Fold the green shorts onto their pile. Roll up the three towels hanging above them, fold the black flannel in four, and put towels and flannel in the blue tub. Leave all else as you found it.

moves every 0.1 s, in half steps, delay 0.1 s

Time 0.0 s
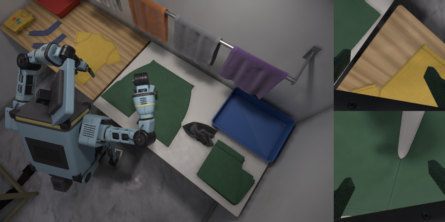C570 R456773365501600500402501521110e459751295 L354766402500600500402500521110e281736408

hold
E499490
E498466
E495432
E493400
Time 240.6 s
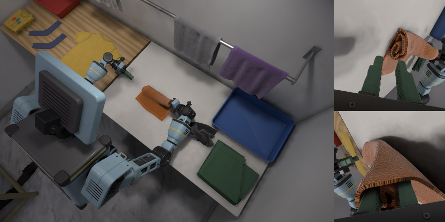C570 R485806370435551556529585456021e479779274 L423805417572551454550415484021e341777378

L505488496452460540515
L508486497443454547500
L506488495441454545507
L506488498441452545500
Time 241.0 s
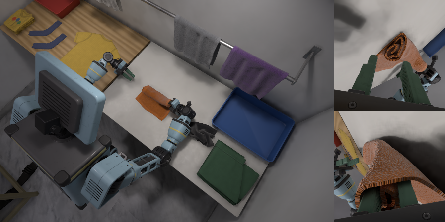C570 R485806370435551556530585456021e479779275 L423803416570555455568429519036e341777378

L506486495441452545507
L506484495441454545500
L506486495441454545504
L510492493443452544500
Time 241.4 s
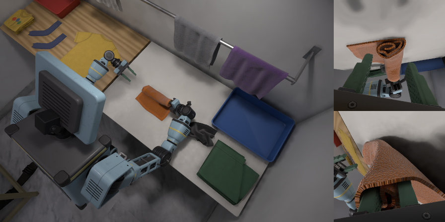C570 R485806370435551556530585456021e479779275 L425800416566559453568480570054e345775378

L516498488443450541504
L518500487444450539500
L518500487444450539504
L518500487445450540500e524506485
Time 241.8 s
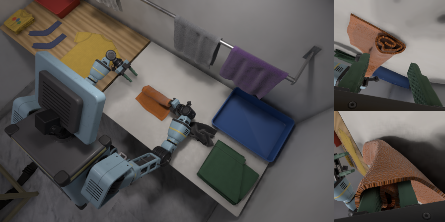C570 R485806370435551556529585456021e479779275 L428799413564560452542525587058e347776377

L518500487445450540504
L518500487444450539500
L516502488444450539504
L518502487445450540500
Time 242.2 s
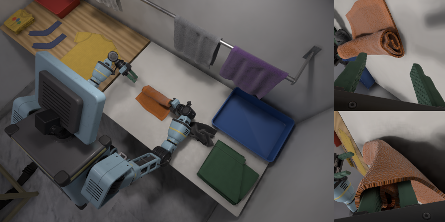C570 R485806370435551556530585456021e479779275 L431799411565559452497565576066e352777374

L518502487445450540504
L523502483444452539500
L527504480443454537504
L531504478442456535500
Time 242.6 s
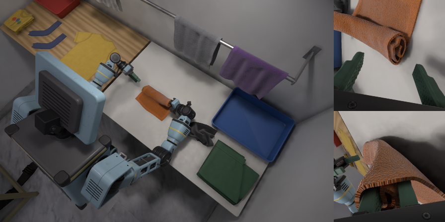C570 R485806370435551556530585456021e479779274 L436800407565558450449581528078e358778371

L531506478442456535504
L531506478442456535500
L531506478443456537504
L531504478443456537500
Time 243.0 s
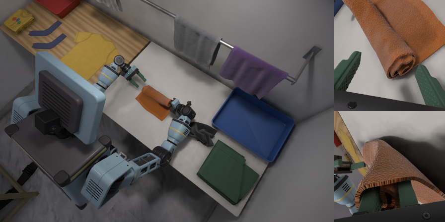C570 R485806370435551556530585456021e479779274 L442801403566554448429568481082e362778368

L529506479443456537504
L529506479442456535500
L527508480445458533500
L518516487460470524500
